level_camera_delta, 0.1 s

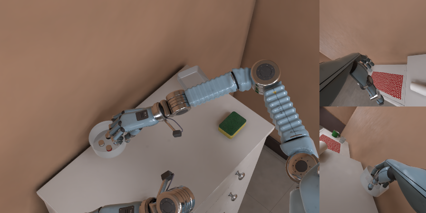R -104 1408 842, -18 98 -1, -96 -18 -19, 3, tips 17 76 125, 25 95 127, 6 94 126, -11 92 122, -28 98 106. L -109 1179 441, 0 100 0, 100 0 4, 108, tips 16 -23 126, 25 -155 127, 6 -155 127, -11 -156 122, -28 -156 103. Camera 1526, 1 82 57, 100 -2 0

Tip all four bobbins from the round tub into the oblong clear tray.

R540489536505501496497t500506499i499495498m500500500r500500500l500499500 L500499500500500500500
